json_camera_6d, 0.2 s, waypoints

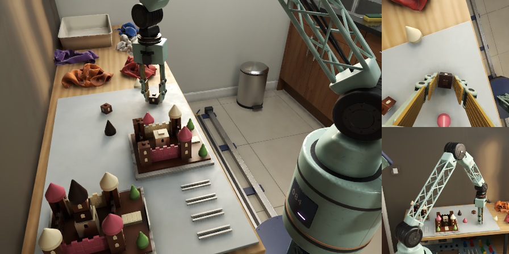R -157 -135 1240, 0 80 59, 98 11 -14, 50. Base. Camera 1454, 0 -80 -60
{"arm": {"position": [-0.157, -0.135, 1.240], "rotation": [0.178, -0.585, 0.791, 0.984, 0.107, -0.143], "gripper": 0.050}, "base": [0.000, 0.000, 0.000]}

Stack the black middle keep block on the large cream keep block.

{"arm": {"position": [-0.157, -0.135, 1.240], "rotation": [0.165, -0.591, 0.789, 0.986, 0.097, -0.134], "gripper": 0.033}, "base": [0.000, 0.001, 0.000]}
